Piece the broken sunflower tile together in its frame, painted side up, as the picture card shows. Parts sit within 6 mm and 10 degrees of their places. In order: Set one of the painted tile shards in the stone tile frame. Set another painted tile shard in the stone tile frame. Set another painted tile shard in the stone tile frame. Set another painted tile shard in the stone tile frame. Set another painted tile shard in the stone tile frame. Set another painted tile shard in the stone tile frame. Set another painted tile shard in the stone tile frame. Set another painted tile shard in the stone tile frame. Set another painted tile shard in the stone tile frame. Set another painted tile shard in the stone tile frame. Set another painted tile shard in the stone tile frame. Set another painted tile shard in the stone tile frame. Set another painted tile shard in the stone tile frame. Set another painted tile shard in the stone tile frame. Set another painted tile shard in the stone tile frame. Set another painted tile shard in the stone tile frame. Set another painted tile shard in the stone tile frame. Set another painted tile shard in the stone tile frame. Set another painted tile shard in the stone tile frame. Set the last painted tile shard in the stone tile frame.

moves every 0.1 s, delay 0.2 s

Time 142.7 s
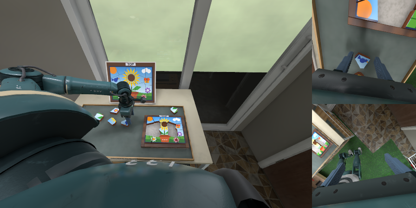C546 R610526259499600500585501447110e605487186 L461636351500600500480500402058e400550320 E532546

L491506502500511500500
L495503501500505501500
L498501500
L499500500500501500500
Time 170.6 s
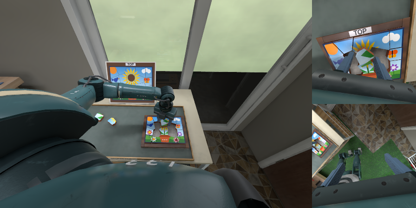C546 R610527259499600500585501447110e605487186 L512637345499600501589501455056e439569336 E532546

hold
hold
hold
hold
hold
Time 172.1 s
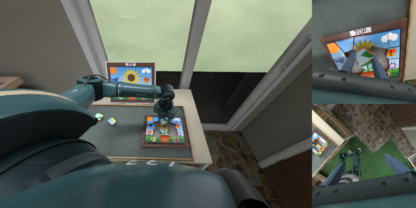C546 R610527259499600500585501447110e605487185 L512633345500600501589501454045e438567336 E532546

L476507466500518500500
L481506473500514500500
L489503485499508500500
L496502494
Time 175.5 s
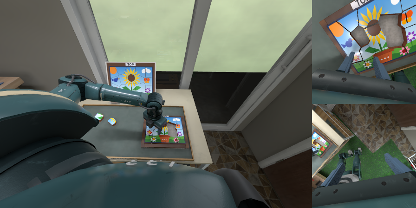C546 R610527259499600500585501447110e605487185 L496635332500600501580500439061e423564332 E532546

L439500519500467500500
L434500522500464500500
L434500522500464500500
L434500521500464500500
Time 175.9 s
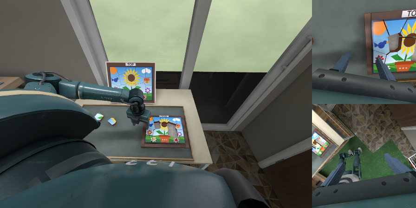C546 R610527259499600500585501447110e605487185 L473635340500600501598500480068e404555323 E532546

L434500521500464500500
L434500521500464500500
L435500521500464500500
L433500521500464500500
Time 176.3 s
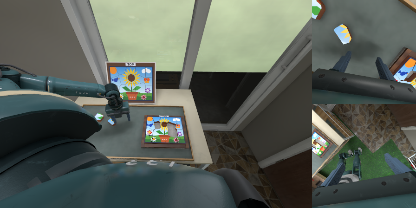C546 R610527259499600500585501447110e605487185 L446635349501600500595499532068e392543311 E532546

L435500521500465500500
L443504518500469500500
L453508515500474500500
L466509510500481500500
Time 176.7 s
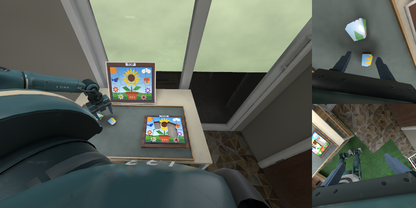C546 R610527259499600500585501447110e605487186 L419635358501600500568499573068e388536306 E532546

L477507507500488500500
L486505504500493501500
L492503502500496501500
L498502501
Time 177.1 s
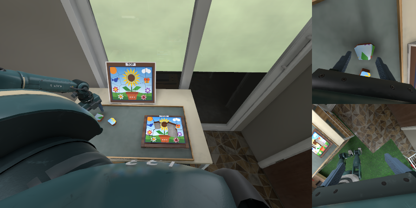C546 R610527259499600500585501447110e605487185 L408638361501600501551499586068e388537306 E532546

hold
hold
L500500500
L500501500
L499506500
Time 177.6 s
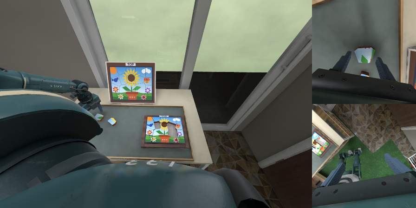C546 R610527259499600500585501447110e605487185 L408639361501600501550499587068e388537306 E532546

L499512500
L499514500
L500511500
L500507500
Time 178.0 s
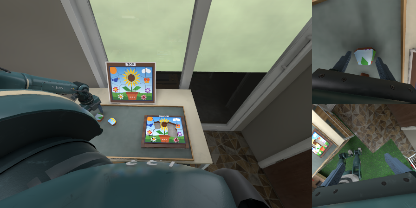C546 R610527259499600500585501447110e605487185 L407643361501600500550499587068e389539307 E532546

L500504500
hold
hold
L500499500500500500483
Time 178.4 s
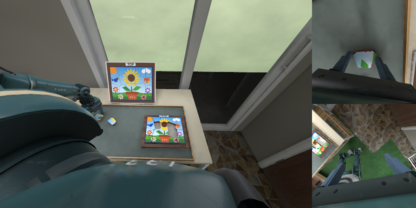C546 R610527259499600500585501447110e605487185 L407645361501600501550499587068e390540308 E532546

hold
L500500500
hold
hold
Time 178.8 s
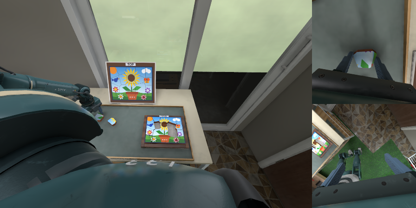C546 R610527259499600500585501447110e605487186 L407645361501600501550499587058e389540308 E532546

hold
L500491500500500500490
L501481500
L505474499500504500500e493490490
L512475497500509500500e494493490
L523478495500516499500
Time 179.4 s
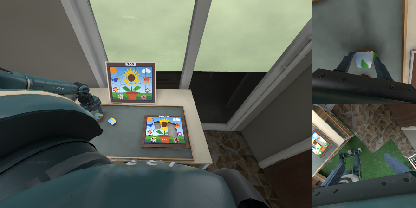C546 R610527259499600500585501447110e605487185 L408640361500600501550499586058e388537306 E532546

L534483492499524500500
L549490489499534500500
L560496486500542500500
L565500484500545499500
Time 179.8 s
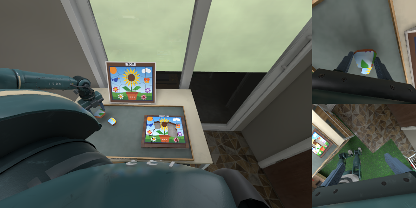C546 R610526259499600500585501447110e605487186 L419631358501600500572500569058e387536305 E532546

L565501484500546499500
L565500484499546499500
L565500485500546499500
L565500484500545499500
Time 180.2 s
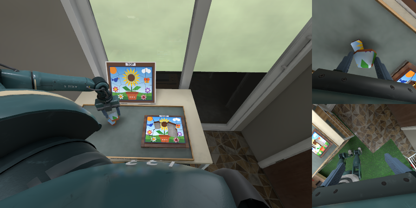C546 R610526259499600500585501447110e605487186 L445631352501600500599499511058e393544313 E532546

L564500484500545500500e533527529
L565500484500545500500e540524531
L565500484500546499500
L565500484500546499500
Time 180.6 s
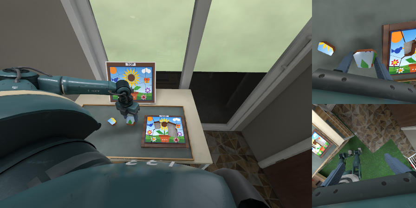C546 R610527259499600500585500447110e605487185 L472631345500600499585500447058e406555325 E532546

L564500484500545500500
L564499484500545500500
L563500484500545499500
L556504486500539499500
